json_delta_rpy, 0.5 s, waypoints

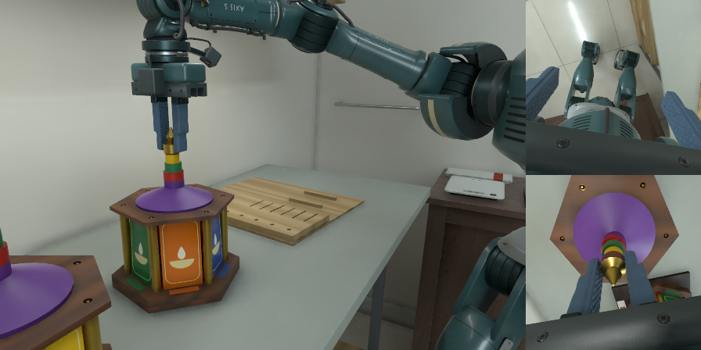R 587 -332 238, 0 0 -100, -51 86 0, 25. L 351 26 451, 0 0 -100, 0 -100 0, 110. Base. Camera 749 263 345, -46 -85 -26, -88 48 1

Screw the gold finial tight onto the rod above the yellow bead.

{"right": {"position": {"x": 0.1, "y": 0.5, "z": -2.0}, "rotation": {"roll": 0.0, "pitch": 0.0, "yaw": 1.9}, "grip": 0.36}, "left": {"position": {"x": 0.3, "y": 0.3, "z": -0.3}}, "base": {"forward": -0.1, "left": 0.0, "turn_left": 0.0}}
